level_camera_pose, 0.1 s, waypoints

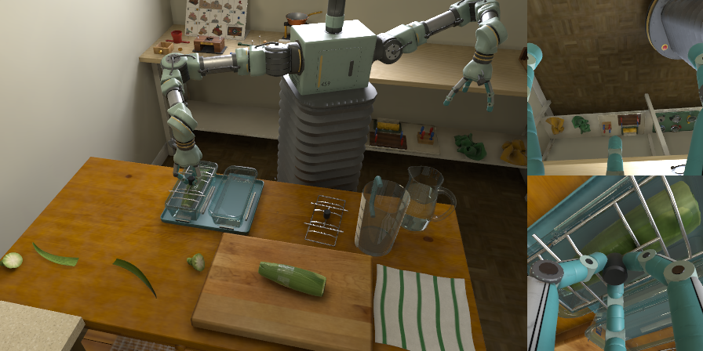R -257 932 1074, 0 100 0, 96 0 28, 18, tips 0 -18 146, 15 8 145, -14 8 146. L 735 729 1282, 0 100 0, -97 0 -24, 142, tips 0 82 147, 71 -41 147, -71 -41 147. Base. Camera 1031, 0 65 76, 100 0 0
R436733519500600500596500528018t500500500i500500500m500500500 L684682570500600500403500476142t500500500i500500500m500500500 B500500500

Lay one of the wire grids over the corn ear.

R436733519501600500596500528003t500503499i495497498m504498498 B499500500
